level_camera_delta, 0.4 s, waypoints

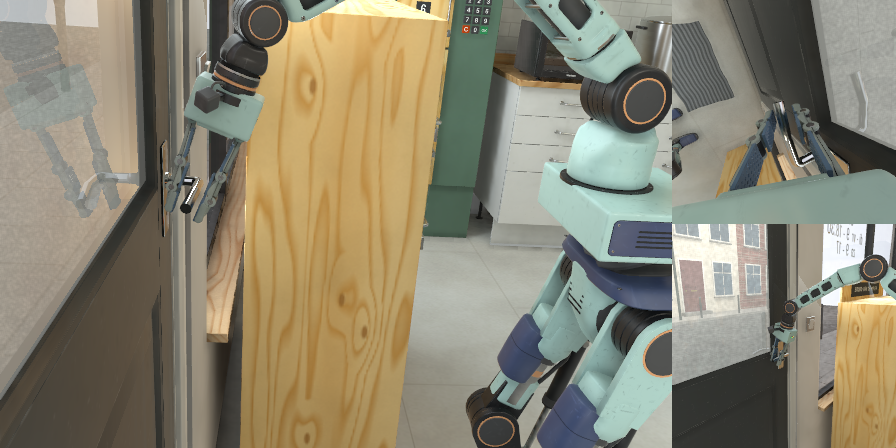R -193 338 932, -34 94 -5, -94 -34 -3, 31. Camera 1355, 3 36 93, 100 -7 0

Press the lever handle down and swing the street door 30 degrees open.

R499504500500500501469
